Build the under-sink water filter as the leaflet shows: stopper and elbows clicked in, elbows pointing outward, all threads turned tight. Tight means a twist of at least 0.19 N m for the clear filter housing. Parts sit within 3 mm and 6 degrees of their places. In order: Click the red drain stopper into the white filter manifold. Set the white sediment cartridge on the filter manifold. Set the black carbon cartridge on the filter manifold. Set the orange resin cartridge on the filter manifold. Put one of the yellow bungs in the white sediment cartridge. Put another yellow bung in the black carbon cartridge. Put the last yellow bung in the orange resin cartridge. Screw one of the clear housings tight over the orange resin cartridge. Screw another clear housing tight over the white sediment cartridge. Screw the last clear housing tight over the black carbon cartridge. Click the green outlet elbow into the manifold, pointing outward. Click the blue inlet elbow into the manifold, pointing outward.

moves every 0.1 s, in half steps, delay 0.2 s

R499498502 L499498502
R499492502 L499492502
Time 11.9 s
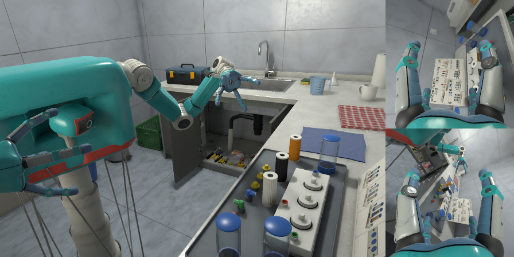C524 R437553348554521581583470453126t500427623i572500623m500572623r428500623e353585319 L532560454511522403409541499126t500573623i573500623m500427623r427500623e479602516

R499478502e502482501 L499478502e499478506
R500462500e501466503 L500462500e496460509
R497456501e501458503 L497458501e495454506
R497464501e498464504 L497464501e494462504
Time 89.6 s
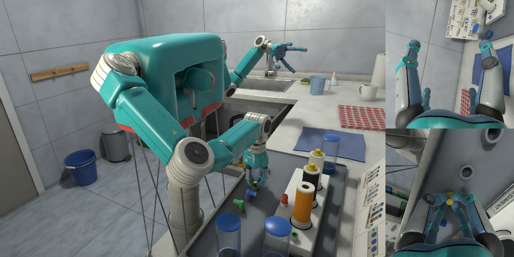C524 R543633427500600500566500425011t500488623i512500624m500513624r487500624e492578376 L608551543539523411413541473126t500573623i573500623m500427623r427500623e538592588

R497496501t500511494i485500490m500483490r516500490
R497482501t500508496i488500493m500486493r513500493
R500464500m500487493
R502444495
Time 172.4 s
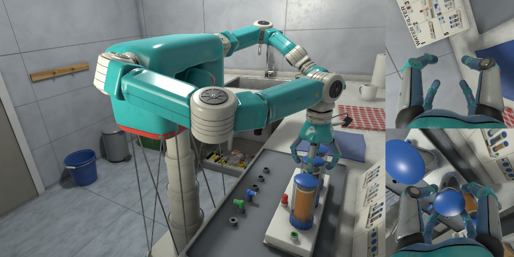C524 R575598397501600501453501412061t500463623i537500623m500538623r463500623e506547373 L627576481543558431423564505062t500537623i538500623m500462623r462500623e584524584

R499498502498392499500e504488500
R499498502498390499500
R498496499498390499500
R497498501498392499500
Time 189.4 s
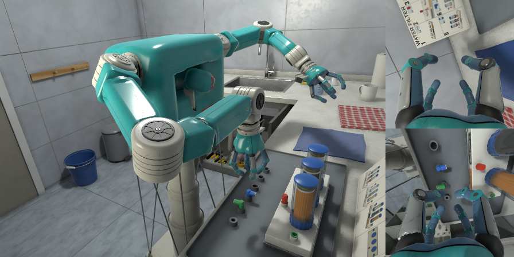C524 R530608401503600498505498400030t500478621i520500621m500521621r479500621e478556352 L627576481543558431423564505062t500537623i538500623m500462623r462500623e584524584

R495542502500486500500t500497502i506500503m500506503r495500503e494512504
R500520500i506500502m500506502
hold
R497500501
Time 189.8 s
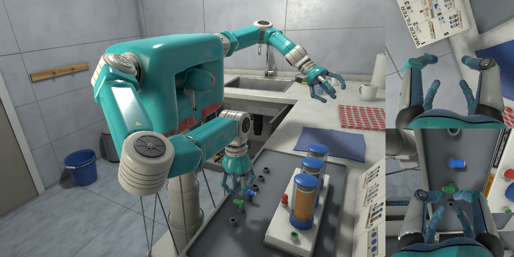C524 R524622402504600498523497403025t500479622i518500621m500518621r481500621e473561352 L627576481543558431423564505062t500537623i538500623m500462623r462500623e584524584

hold
hold
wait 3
R501514503499502502500
R502528505499506502500
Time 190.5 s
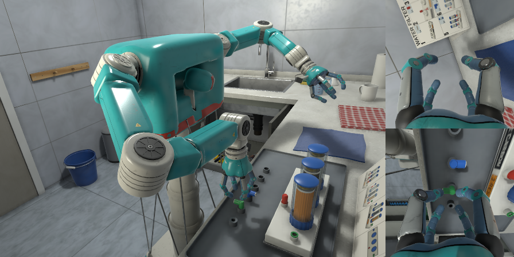C524 R524623402504600498524497403036t500476623i524500623m500524623r476500623e472562352 L627576481543558431423564505062t500537623i538500623m500462623r462500623e584524584

R500534504
R501532503500502500500t500504500i496500500m500496500r505500500
R500522500t500505500
R500512500t500505500i495500500m500495500r506500500
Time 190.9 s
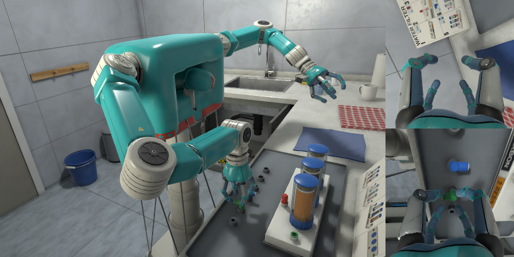C524 R525629403503600498521497402036t500476623i524500623m500524623r476500623e473565354 L627576481543558431423564505062t500537623i538500623m500462623r462500623e584524584

R499506502t500505500i495500500m500495500r506500500
Rt500505500i495500500m500495500r506500500
Rt500503500i495500500m500495500r501500500
Rt500500499i495500500m500499500
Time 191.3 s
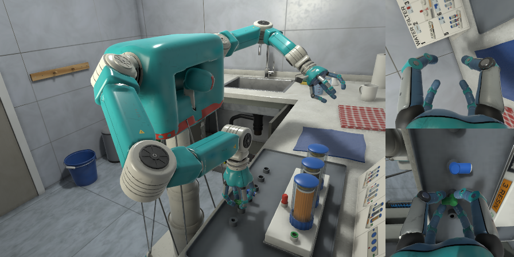C524 R525632403503600498521497402024t500482623i519500623m500519623r482500624e472567354 L627576481544558431423564505062t500537623i538500623m500462623r462500623e584524584

Rt500504498i496500498m500496498r507500497
Rt500510495i489500494m500488494r516500493
Rt500513495i486500492m500484492r519500491
hold
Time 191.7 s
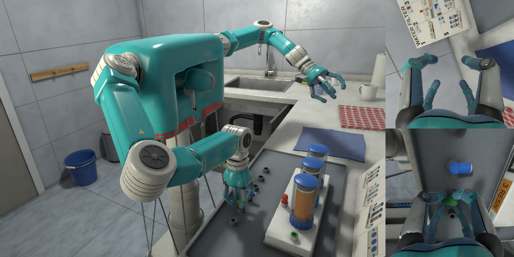C524 R525632403503600498521497402023t500482623i517500624m500518624r482500624e472567354 L627576481544558431423564505062t500537623i538500623m500462623r462500623e584524584

Rt500511495
R500498500
hold
hold
R498480499
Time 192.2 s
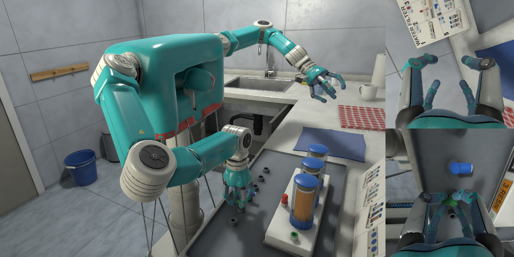C524 R525632403503600498521497402019t500484623i515500622m500517623r484500623e472567354 L627576481544558431423564505062t500537623i538500623m500462623r462500623e584524584

R502460496498498499500
R513444482498482499500
R523434462500462500500
R533428445500448500500
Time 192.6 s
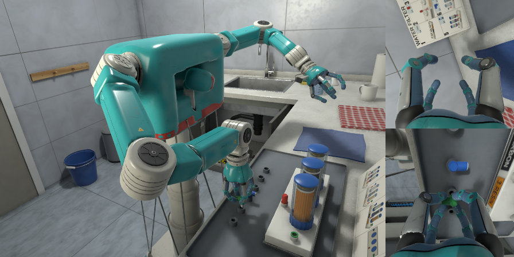C524 R525627402504600497523497403019t500484623i515500622m500517623r484500623e473565354 L627576481544558431423564505062t500537623i538500623m500462623r462500623e584524584

R542424436498438499500
R544424432497434501500t500512494i485500492m499483491r519500490
R545424428499432502500t500513493i483500491m499481490r520500489
R548426427500432500500t500515492i481500490m499479489r522500488
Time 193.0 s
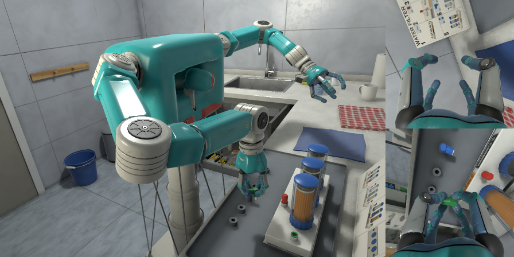C524 R534611389504600499560496420019t500484623i515500622m500517623r484500623e473552349 L627576481544558431423564505062t500537623i538500623m500462623r462500623e584524584

R549434425498432499500m499480489
R550466424498432499500i482500490m499480489r522500487
R549504425497434501500m499480489
R534550447497434501500
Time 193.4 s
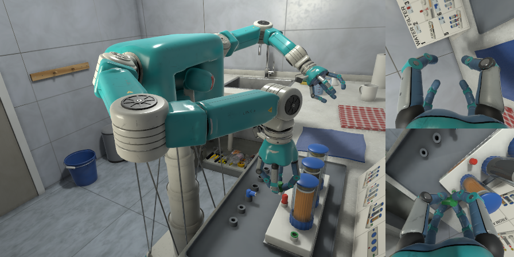C524 R545597373504600501592496460019t500484623i515500622m500516623r484500623e475541347 L627576481544558431423564505062t500537623i538500623m500462623r462500623e584524584

R519580473498438499500e517532512
R506580492498448499500
R501562498498462499500
R500538500498478499500t500512494i485500492m499483491r519500490
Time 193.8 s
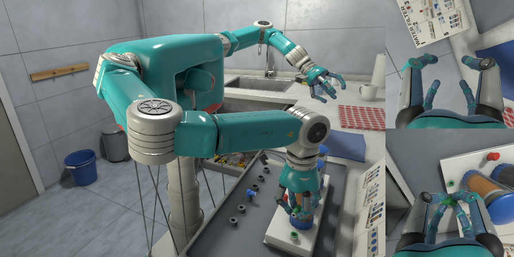C524 R551609363503600502600497506019t500484623i515500622m500516623r484500623e480544350 L627577481543558431423563504062t500537623i538500623m500462623r462500623e584524584

R497520501t500510495i488500494m499486493r516500492
R499506502m499486493
R499500502m499486493
Rm499485493
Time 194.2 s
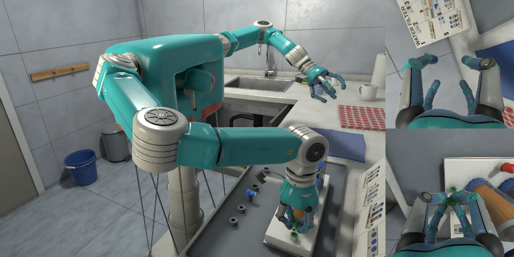C524 R552617363502600502598497521019t500484623i515500622m500516623r484500623e481549351 L627576481544558431423564505062t500537623i538500623m500462623r462500623e584524584

Rm499485493
Rm499485493
Rm498485493
Rm498485493
Rm498485493
Rm498485493
Rm498485493
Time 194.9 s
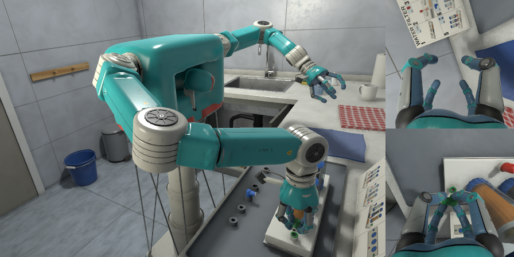C524 R552618363502600502598497520019t500484623i515500622m500517623r484500623e481549351 L627576481544558431423564505062t500537623i538500623m500462623r462500623e584524584

Rm498485492
R497506503497496503500m498485492
R496514505495492506500m498485492
R498516505496492505500m498485493
R500512504m498485493
R499510502m498485493
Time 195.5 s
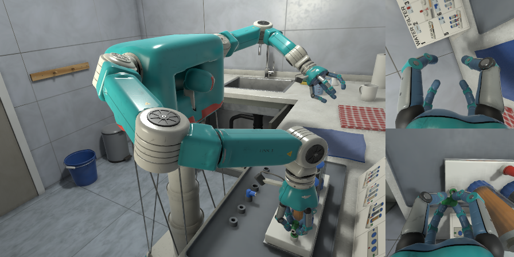C524 R551619363500600500597500523019t500484623i515500622m500517623r484500623e482550352 L627576481544558431423564505062t500537623i538500623m500462623r462500623e584524584

R497506501m498485493
R497502501m498485492
Rm498485492
Rm498485492
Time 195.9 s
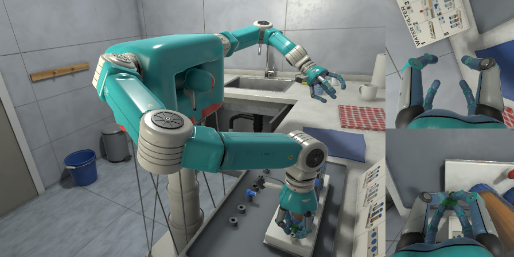C524 R551622364499600499597501525019t500484623i515500622m500517623r484500623e483551353 L627576481544558431423564505062t500537623i538500623m500462623r462500623e584524584

Rm498485493
R499498502t500513493i485500492m498482490r520500489
R499504502t500520488i476500484m498473482r528500481
R499510502t500522486i473500481m498470479r531500478
R499512502i473500481m498470479r531500478
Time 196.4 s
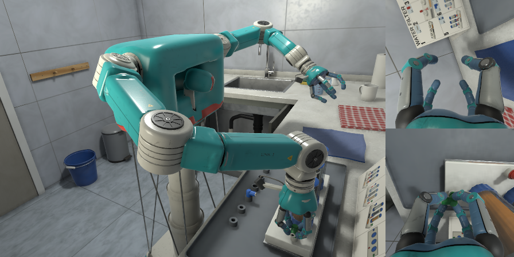C524 R551623364499600499597501525019t500484623i515500622m500516623r484500623e483551353 L627576481544558431423564505062t500537623i538500623m500462623r462500623e584524584

R497514501t499522485i472500480m498469477r533500476
R497518501t499525483i469500477m498466474r536500472
R497522501t499527481i466500473m498463470r538500468
R497522501t499528479i465500471m498462467r540500465
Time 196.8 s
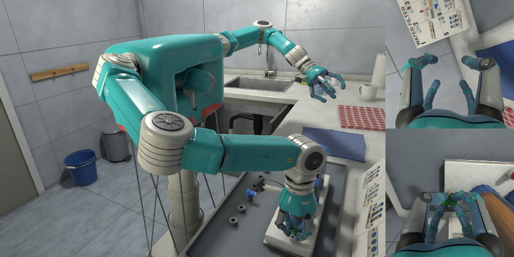C524 R551624364500600499597500525017t500485622i514500621m500516622r484500623e483552353 L627576481544558431423564504062t500537623i538500623m500462623r462500623e584524584

R498520499i465500469m500463468
R498514499
R496506498
R496498498
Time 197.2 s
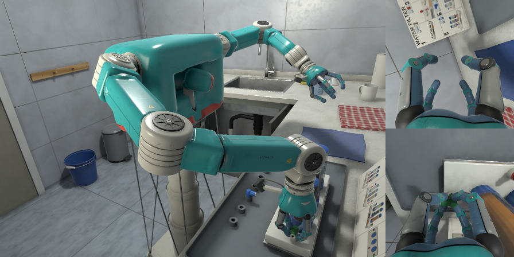C524 R551624364500600499597500525017t500486622i514500621m500516621r485500623e483552353 L627576482544558431423564504062t500537623i538500623m500462623r462500623e584524584

R496490498
R496490498
hold
hold
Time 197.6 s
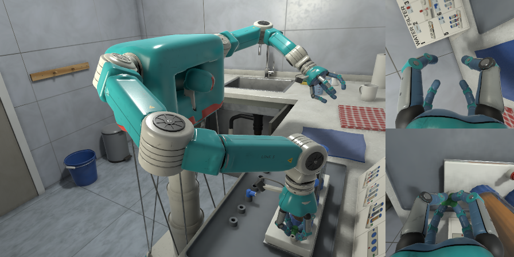C524 R551624364499600499597501525017t500486622i514500621m500516622r485500623e483552353 L627577481543558431423563505062t500537623i538500623m500462623r462500623e584524584

R498494499t500515491i479500487m500478487r524500486 L484502491501500503500t500493500i492500500m500508500r508500500
Rt500499500i499500500m500499500r501500500 L470508480504498506500t500489500i488500500m500512500r512500500
R498496499t500499500i501500500m500501500r499500500 L454516466509496510500t500489500i488500500m500512500r512500500
Rt500498500i502500500m500502500r498500500 L437524454512494516500t500498500i496500499m500504499r504500499
Rt500498499i503500499m500503499r497500499 L424530444515492520500t500494498i490500496m500511496r510500497
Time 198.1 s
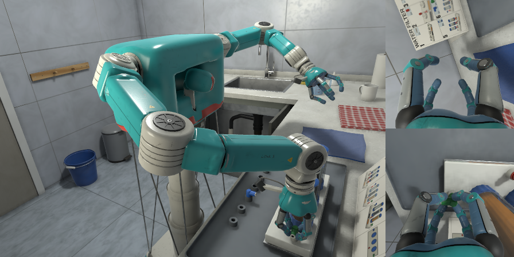C524 R551624364499600499597501525019t500485622i515500622m500517623r484500623e483552353 L624578479542560432421562505051t500532623i533500623m500467623r467500623e585525582

R498494499t500497499i503500499m500503499 L418534439517490521500t500499500i498500500m500502500r502500500
R498480499r497500499 L414536437517488521500t500494499i491500498m500509498r508500498e544544401
R497466501501498498500t500498500m500501500r498500500 L414534437519488522500t500491497i487500495m500513495r512500495e538540390
R493454497497486492500t500498501i502500501m500501501r497500501 L414534437519490522500t500500501i500500501m500501500r500500501
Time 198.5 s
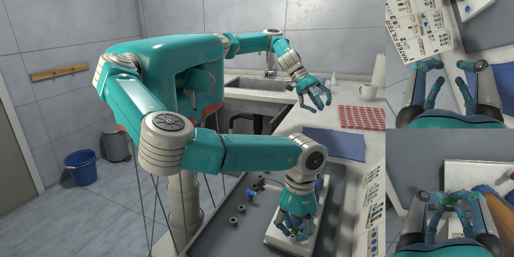C524 R551624364499600499597501525025t500481622i518500622m500520622r480500623e483552353 L609585467536573441413549506034t500525622i523500621m500477621r476500621e594535569

R485446489492474483500t500498501i503500501m500501501 L414536437519490522500i506500503m500494503r495500503
R478442481485462474500t500498501m500502500 L412538437519488522500
R471444476481454469500t500498501i503500501m500501500r499500500 L414536437520486520500m500494502
R470444474476450470500 L414536437520488520500
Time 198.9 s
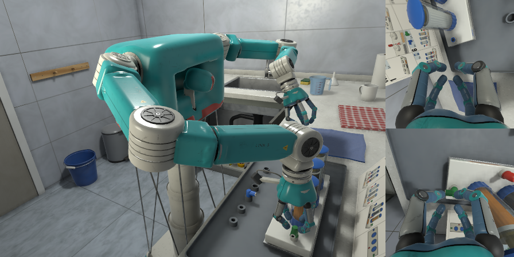C524 R550615362506600497594495535030t500479622i520500622m500522623r478500623e478547349 L590594453527585455405532504028t500522622i520500621m500481621r480500622e601544543

R470444474471450472500m500501501e423460476 L412536437519488517500
R470446474468452473500 L412536437520486518500
R468446473466454474500 L414536437520486518500
R468446473463456475500 L414536437519488517500
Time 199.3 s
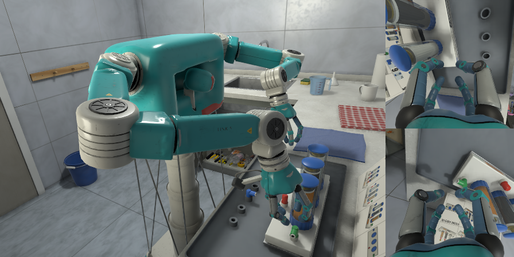C524 R545602356532594486572486568032t500477623i523500623m500523623r477500623e460539342 L571603438517594471402517499036t500524623i524500623m500476623r476500623e597552516

R470446474460458476500 L413538439519488515500
R469448471458460477500 L417538441522486514500
R469448471457462479500 L422534443520488513500
R473454477458468481500 L437530454515490511500
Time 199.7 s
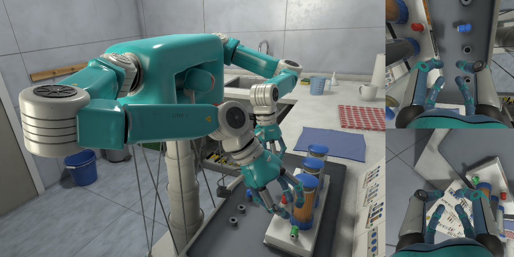C524 R539591349555580477542497591033t500477623i523500623m500523623r477500623e443532341 L552612424506599488401505490036t500524623i524500623m500475623r476500623e585558492

R478460481463476486500 L457526470511492509500
R484470486472482490500 L479520484
R490480489482488492500 L494514495
R495488496491496496500 L500508500500500500500
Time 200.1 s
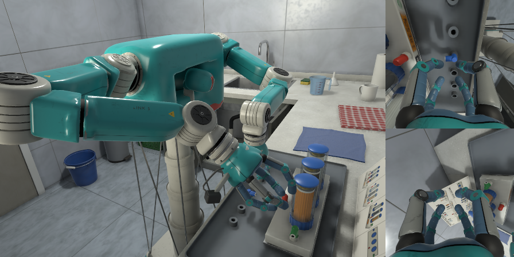C524 R534582344571564471521519596033t500477623i523500623m500523623r477500623e428526343 L539619415498600501402498483036t500525623i524500623m500475623r476500623e571561478

hold
hold
hold
hold
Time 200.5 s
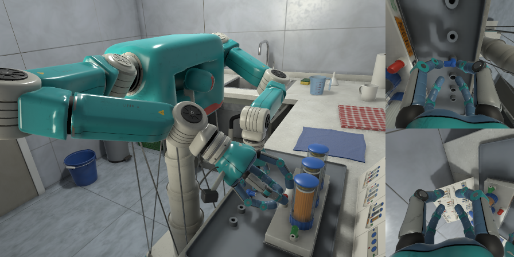C524 R533578342576557469516530594033t500477623i523500623m500523623r477500623e425525343 L537622413496600502402497482036t500525623i524500623m500475623r476500623e569562477

hold
hold
L497512503500498500500
L497528503500494500500
